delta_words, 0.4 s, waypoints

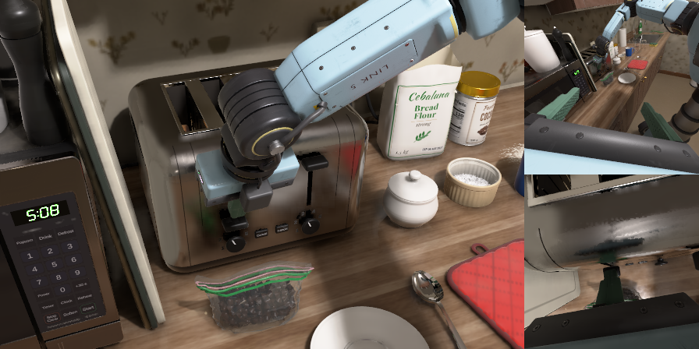R -37 456 559, -16 90 40, 93 -1 38, 0. L -241 228 31, 49 36 79, 72 35 -61, 110. Camera 593, 0 58 81, 100 1 0

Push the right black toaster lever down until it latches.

R right 38 up 70 away 3 open 1 L right 0
